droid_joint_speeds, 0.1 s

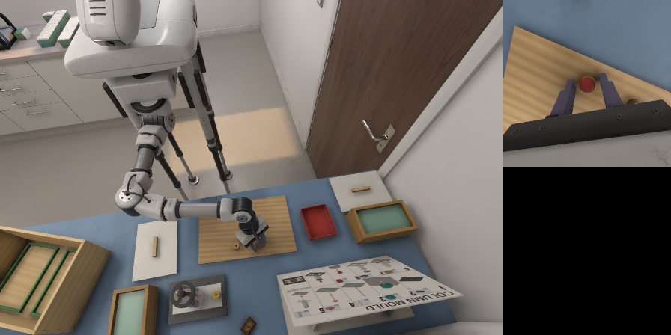R joints 15 89 -93 97 -105 75 50, 745 327 28, 27 17 -95, 55 -84 1, 40. Torso joints 663. Base. Camera 984 314 932, -55 3 -83, 15 99 -5

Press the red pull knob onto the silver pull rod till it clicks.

[0.00, 0.00, 0.00, 0.00, 0.00, 0.00, 0.00, 1.00, 0.000, 0.000, 0.000, 0.00]
